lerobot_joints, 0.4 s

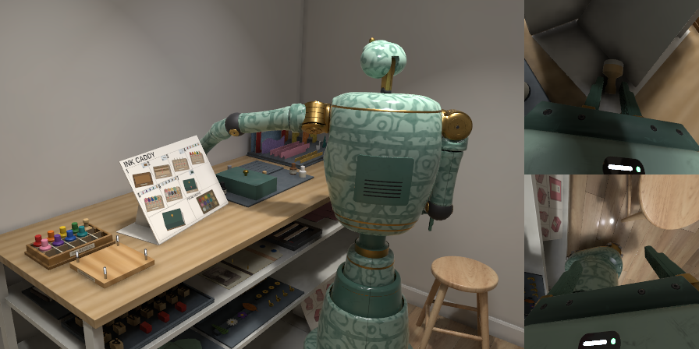R joints 1 -1 -4 101 38 -118 43, 351 -216 691, 0 0 -100, 0 -100 0, 110. L joints 62 80 -111 42 138 -112 16, 98 720 861, -75 -12 -65, -28 95 15, 29. Torso joints 335. Base. Camera -1643 164 1573, 93 15 -32, 16 -99 2
{"right_j1.pos": 1.4, "right_j2.pos": -1.0, "right_j3.pos": -3.8, "right_j4.pos": 100.9, "right_j5.pos": 38.1, "right_j6.pos": -117.6, "right_j7.pos": 43.1, "right_grip.pos": 100, "left_j1.pos": 62.2, "left_j2.pos": 79.8, "left_j3.pos": -110.6, "left_j4.pos": 42.2, "left_j5.pos": 138.4, "left_j6.pos": -112.3, "left_j7.pos": 15.9, "left_grip.pos": 26, "t1.pos": 335.1, "forward.pos": 0.0, "left.pos": 0.0, "turn_left.pos": 0.0}

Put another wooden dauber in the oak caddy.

{"right_j1.pos": 1.4, "right_j2.pos": -1.0, "right_j3.pos": -3.8, "right_j4.pos": 100.9, "right_j5.pos": 38.1, "right_j6.pos": -117.6, "right_j7.pos": 43.1, "right_grip.pos": 100, "left_j1.pos": 62.4, "left_j2.pos": 80.3, "left_j3.pos": -110.4, "left_j4.pos": 43.0, "left_j5.pos": 137.9, "left_j6.pos": -111.7, "left_j7.pos": 16.1, "left_grip.pos": 0, "t1.pos": 335.1, "forward.pos": 0.3, "left.pos": 0.1, "turn_left.pos": 0.0}
